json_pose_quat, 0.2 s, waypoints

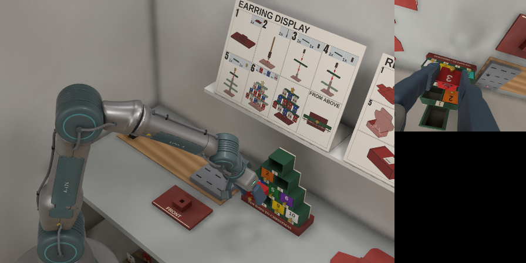R 499 -261 164, 46 2 -89, 0 100 2, 43. Base. Camera -416 -935 1277, 57 54 -62, 69 -72 0
{"arm": {"position": [0.499, -0.261, 0.164], "rotation": [0.236, 0.002, 0.972, 0.009], "gripper": 0.043}, "base": [0.000, 0.000, 0.000]}

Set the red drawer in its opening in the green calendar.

{"arm": {"position": [0.509, -0.291, 0.168], "rotation": [0.236, 0.001, 0.972, 0.004], "gripper": 0.040}}
